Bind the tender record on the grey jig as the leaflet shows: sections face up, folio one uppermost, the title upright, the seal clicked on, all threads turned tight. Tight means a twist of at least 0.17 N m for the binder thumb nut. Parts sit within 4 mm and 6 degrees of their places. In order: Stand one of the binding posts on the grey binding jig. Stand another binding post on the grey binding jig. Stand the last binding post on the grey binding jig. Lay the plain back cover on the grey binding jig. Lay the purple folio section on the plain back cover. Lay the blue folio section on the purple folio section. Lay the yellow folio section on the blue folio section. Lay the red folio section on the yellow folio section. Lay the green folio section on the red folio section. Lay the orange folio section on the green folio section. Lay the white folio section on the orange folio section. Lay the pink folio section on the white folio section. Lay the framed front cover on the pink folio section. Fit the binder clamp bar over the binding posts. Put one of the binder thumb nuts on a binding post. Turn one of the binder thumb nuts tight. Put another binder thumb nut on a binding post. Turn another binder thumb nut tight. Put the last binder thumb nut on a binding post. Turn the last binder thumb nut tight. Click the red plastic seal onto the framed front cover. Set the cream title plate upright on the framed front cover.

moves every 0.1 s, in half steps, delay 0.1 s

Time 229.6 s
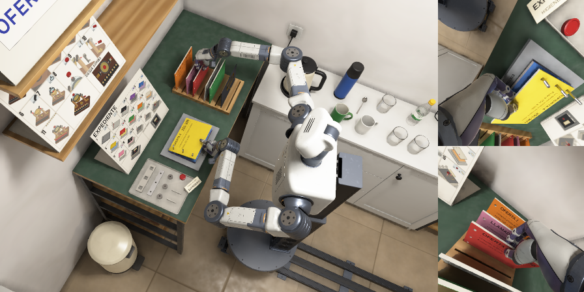C562 R511883562500600500408500538003t515537625i524555626m506555626r490540566l478539559e613823533 L516907463431531565473405516002t515466624i525448626m507448625r490457556l478458551e532867360

Rt501516494i498493497m500493496r500500499l501500499 Lt500519500i501474498m501476500r500504504l501503503
Rt504533484i496487493m499486491r500500497l501501498 Lt500515501i500479498m500473501r500501505l500501504
Rt506543474i495481489m498480488l501500497 L499508498497500499500t500507501i500486500m500471502r500501503l500501503
Ri496480489r500500497l501500497 Lt500499500i500486501m499478501r500500502l501501505
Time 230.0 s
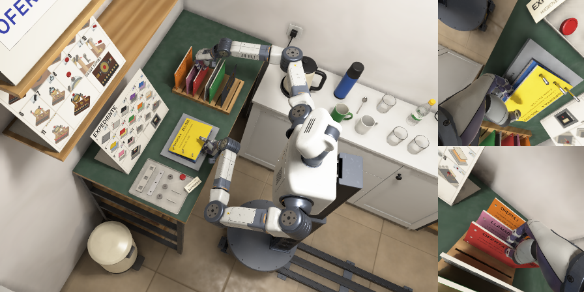C562 R512883562500600500408500538000t515539624i522554625m506554625r490540564l479539558e613823533 L516905463431530566474405516034t515482624i524434624m506432622r490459560l478460554e532866360

Ri496479489r500500497l500500498 Li500489501m499481501r500499504
Rm498479487r500500497l500500498 L496516500i500489501m499481502r500499504l501500504
Rr500500497l500501498 L497516499i500488502m500482503r500500502
L499514498i501488502r500501501l500500501
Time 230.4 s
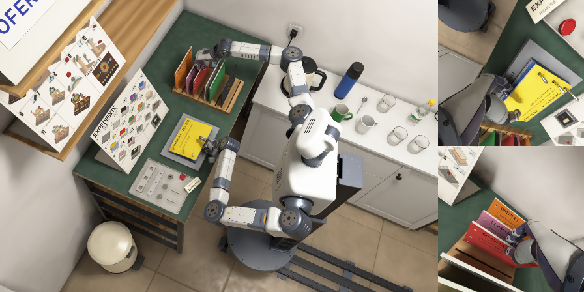C562 R512883562500600500408500538000t515540624i524553625m506553625r490540560l479540554e613823533 L516904463431532565473405517037t515480624i523430624m505426622r490459565l479461559e532866360

R496500502r500501497l500501498 L503512496i501488502m501483504r500501501
R496492502 L508512493
R496478502 L519510489i501489501m501485504r500500501
R498454501r500501499l500501499 L530508484m501486503
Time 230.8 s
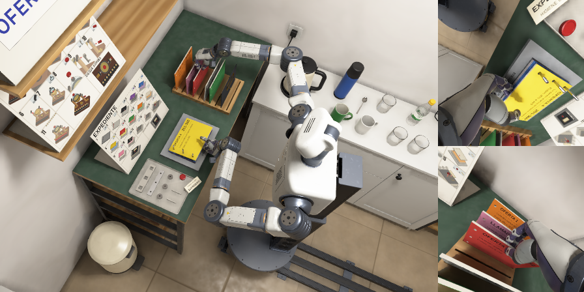C562 R511882562500600500408500538000t515540624i524553625m506553625r490541558l478540552e613823533 L517904463431531565474405517039t515480624i523427626m506424624r490460565l479461560e532866360

R500424500 L535500481m500489502
R500400500 L533486482m500491501
R500384500r500501499 L527464487i500506499m500500501
R499378494499500498500 L523446480505504504500i500509499m500512498
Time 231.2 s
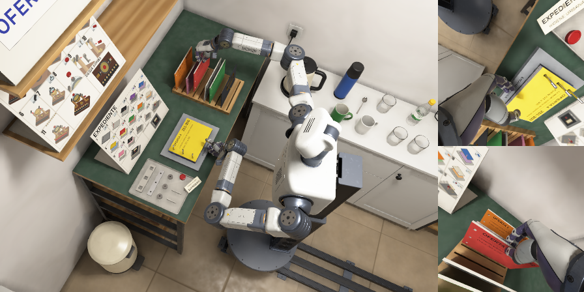C562 R511861562500600500408500538000t515540624i524553625m506553625r490542557l478541551e614819534 L525900459431531565473405517049t515480624i524419626m506413628r490459566l479461560e532867358

R500390479494502494500e478484501 L523438467511510512500m500513498
R501414452491506487500 L526440443519518522500m500509498
R503442421484510479500 L534450416529528532500e484502383
R504470395478512473500 L540464394535534540500i500501500e497506344
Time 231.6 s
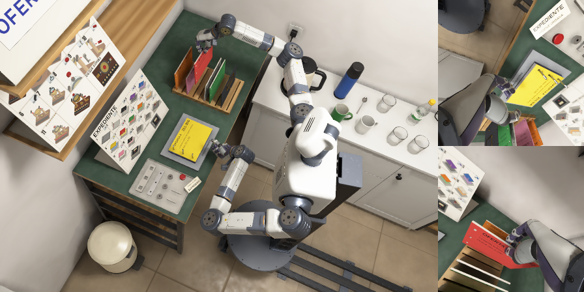C562 R512843555506600494409508541000t515540624i524553625m506553625r490542556l478541551e610817534 L530888451435516575486401509039t515480624i524426625m506426625r490459566l479461560e529865350

R506490381477514470500 L546476384539538542500e518500319
R507506375475516466500 L545484394539538542500
R507516375474516464500 L540490410534536538500
R508522377473516467500 L530494443525528530500
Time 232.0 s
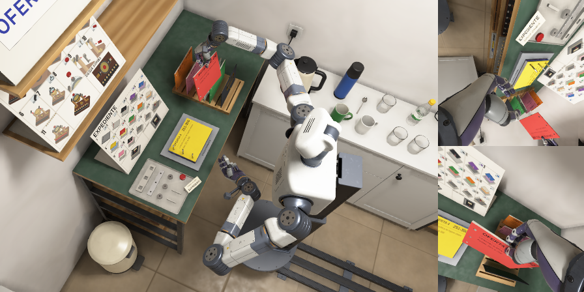C562 R514841529526593476419535547000t515540624i524553625m506553625r490542556l478541551e600818533 L540882428459477588515403482038t515480624i524427625m506426625r490459566l479461560e532865314

R507530375473516467500e452514487 L515496478515518519500
R507536380473516467500e454512486 L504496503508508510500
R506540378473516467500e456512485 L495496512
R506542378473514467500e457512485 L497498511501502502500
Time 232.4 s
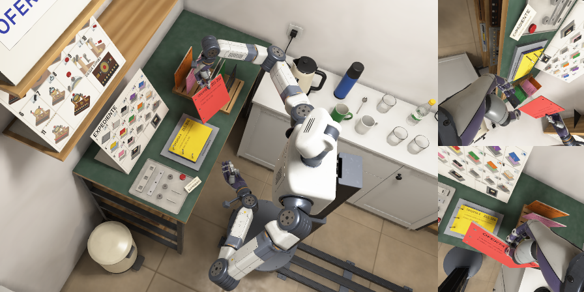C562 R517846502543578455436561546000t515540624i524553625m506553625r490542556l478541551e590820530 L544880424472464589524408470038t515480624i524427625m506426625r490459566l479461560e538863300

R510542376475514466500e455520481
R510540376475516466500e457526480 L500500500
R510542381474516469500
R510542392476514472500
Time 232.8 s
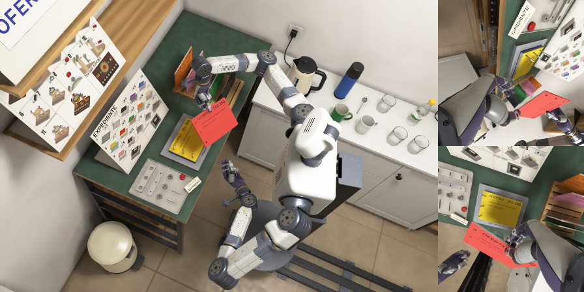C562 R520855471554554435461584538000t515540624i524553625m506553625r490542556l478541551e579826525 L543880425473463589524408469038t515480624i524427625m506426625r490459566l479461560e537864301

R508538414480512477500
R505532443486508483500
R503524471 L500500500
R501514490496502497500
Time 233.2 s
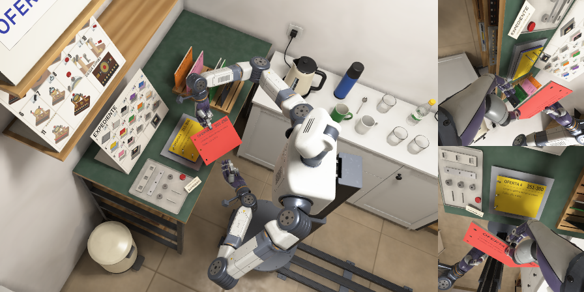C562 R521861458556540428474591531000t515540624i524553625m506553625r490542556l478541551e575831522 L543880425473463589524408469038t515480624i524427625m506426625r490459566l479461560e537864301

R501506497
hold
hold
hold
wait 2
